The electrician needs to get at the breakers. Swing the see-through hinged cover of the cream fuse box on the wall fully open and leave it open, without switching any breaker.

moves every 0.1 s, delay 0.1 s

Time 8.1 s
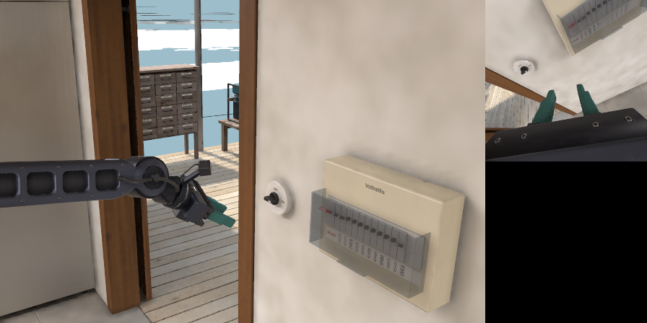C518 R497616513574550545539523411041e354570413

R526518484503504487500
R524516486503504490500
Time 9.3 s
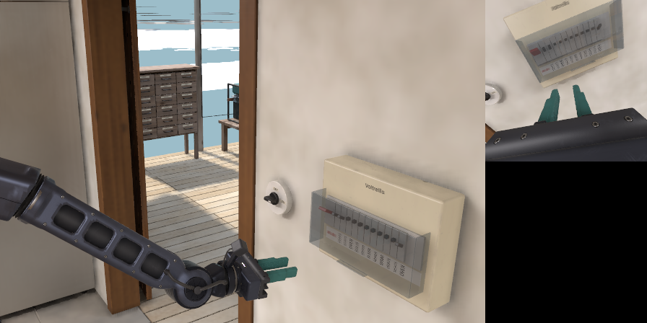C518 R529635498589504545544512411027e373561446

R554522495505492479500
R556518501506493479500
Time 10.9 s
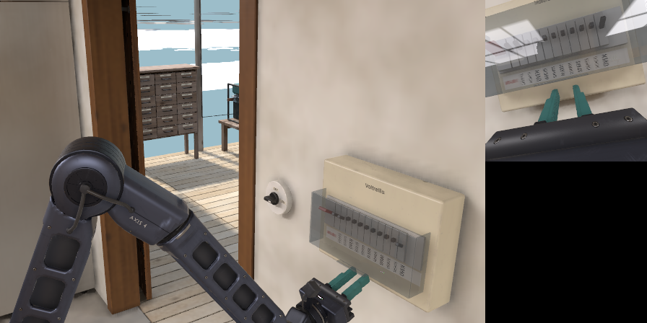C518 R566638503578466553556500417027e435568458

R489487492
R482489487
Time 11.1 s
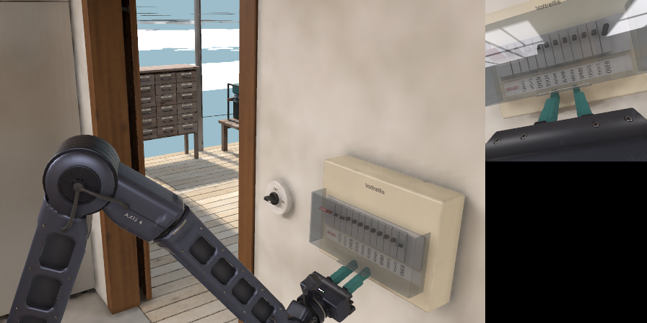C518 R566636503578466553556500417027e434568457

R478487485
R475481483
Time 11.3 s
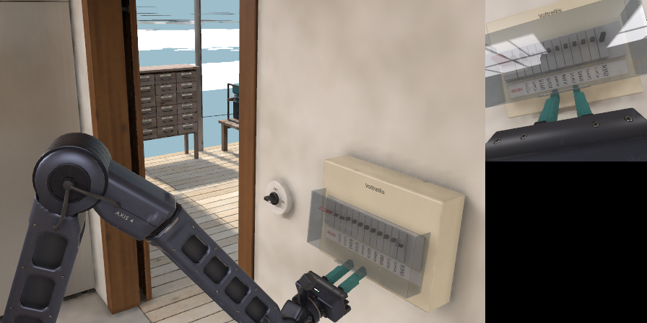C518 R563635501578466553556500417027e430567456

R472475481
R471468480500500500500
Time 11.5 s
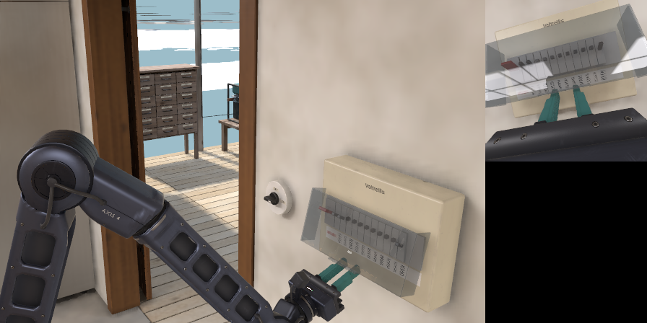C518 R558632498578466553556500417027e425565455

R472462480
R476456483
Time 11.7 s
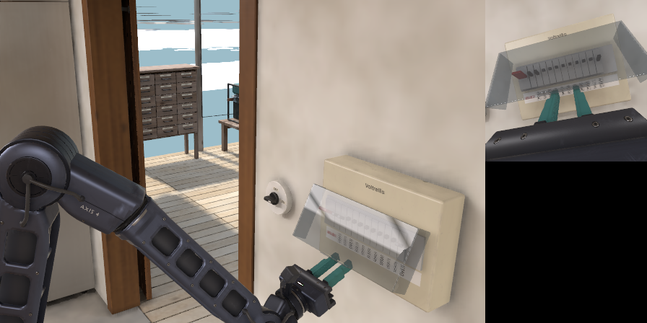C518 R552625493578466553556500417027e412562452

R480451486
R486449491
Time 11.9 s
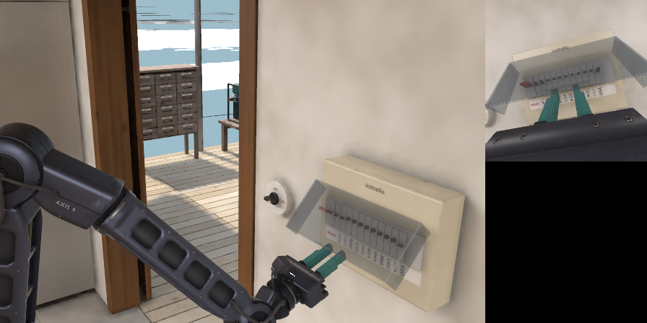C518 R548617491578466553556500417027e403561450

R491448494
R498449498
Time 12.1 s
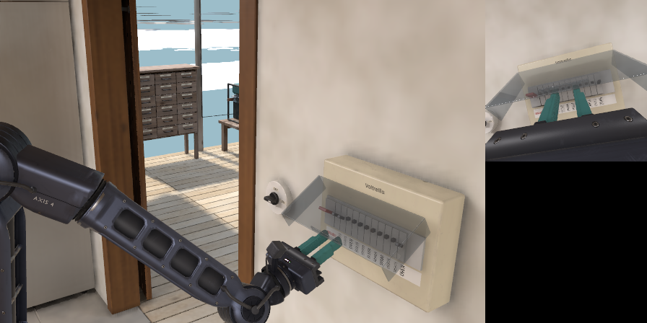C518 R546608490578466553556500417027e396560449

R503452502
R506460504
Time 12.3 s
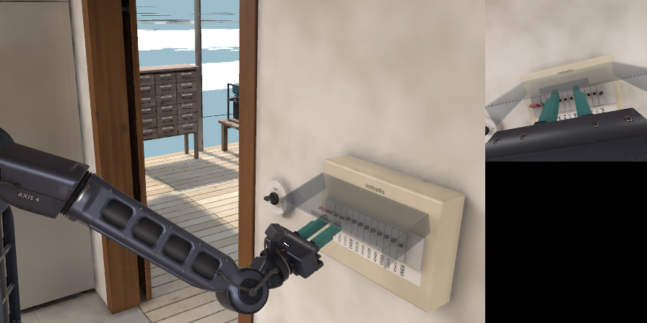C518 R546601489578466553556500417027e393560449

R507469505
R506478504
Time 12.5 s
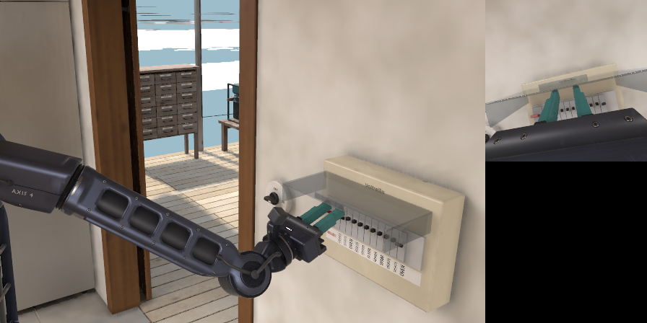C518 R547595490578466553556500417027e390560448

R506484504
hold
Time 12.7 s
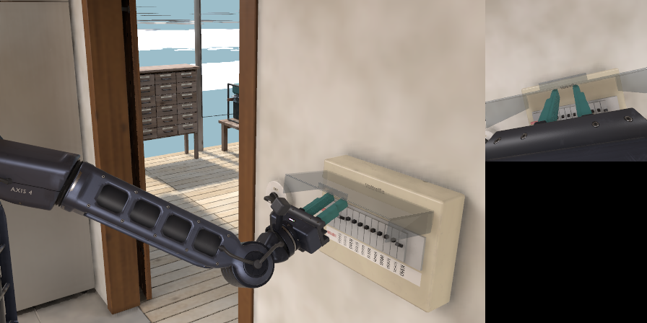C518 R549591491578466553556500417027e389560448

R502496502
R501497501
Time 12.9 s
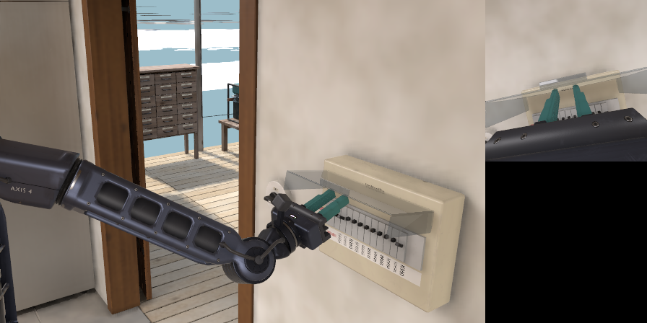C518 R549590491578466553556500417027e389560448

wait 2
R495506497
R487514491500500499540
R475522483500500500540
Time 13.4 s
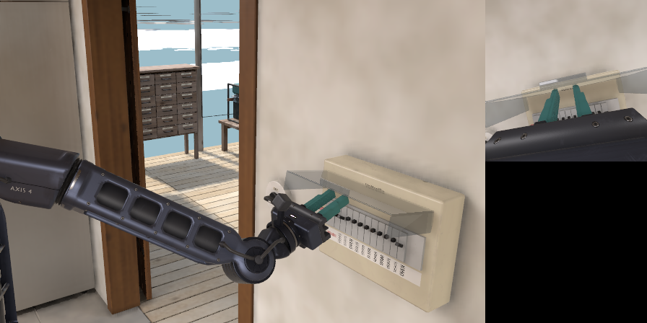C518 R549590491578466553556500417027e389560448

R466522476500500500540
R459517472500500500540
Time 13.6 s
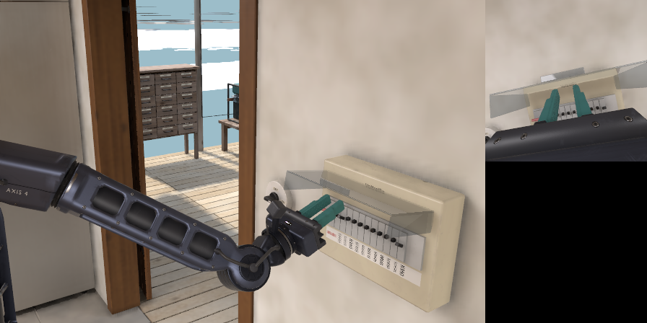C518 R545594489578466553556500417027e387560448

R457513470500500500540
R461508473500500500540e463503498
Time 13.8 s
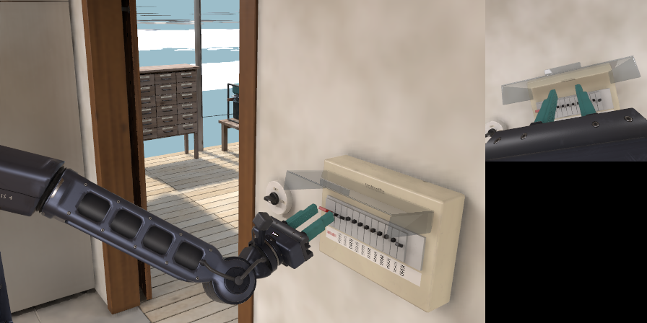C518 R537598483578466553556500417057e378561446

R469504478500500500540
R482502488500500500528
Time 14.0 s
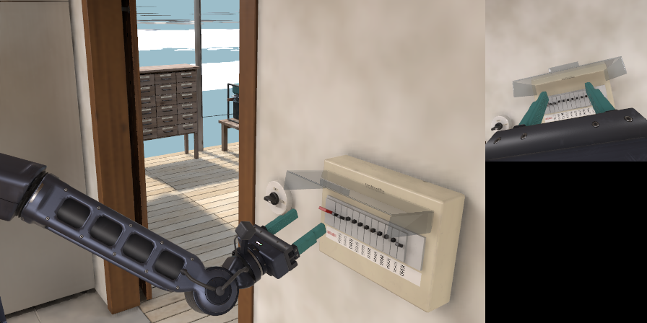C518 R531599479578466553556500417082e374561446

hold
hold
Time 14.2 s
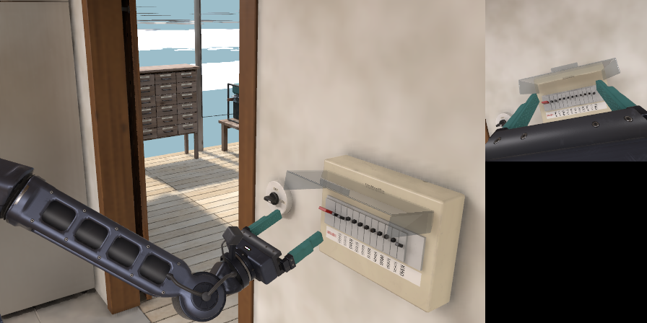C518 R527599476578466553556500417110e370562446

hold
hold
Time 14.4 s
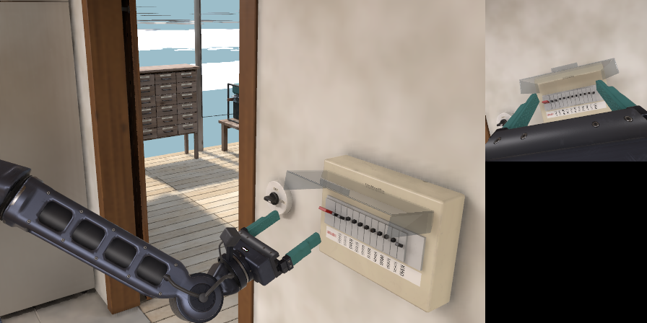C518 R527599476578466553556500417110e370562446

hold
hold
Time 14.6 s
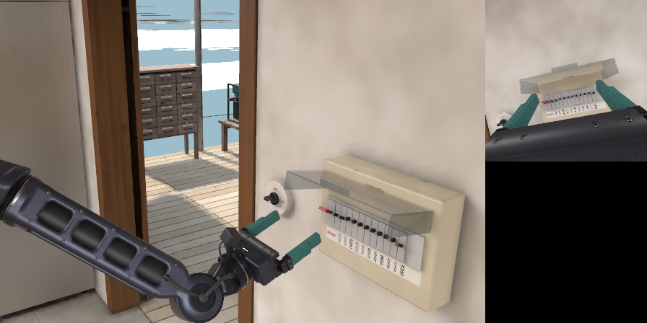C518 R527599476578466553556500417110e370562446

hold
hold
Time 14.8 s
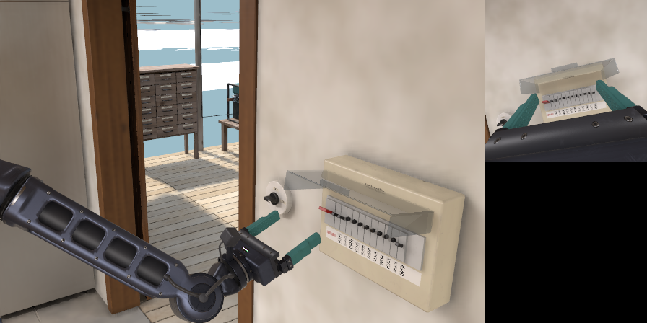C518 R527599476578466553556500417110e370562446

hold
hold
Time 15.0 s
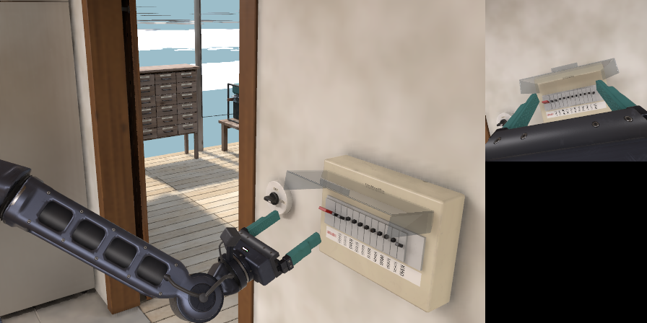C518 R527599476578466553556500417110e370562446

done
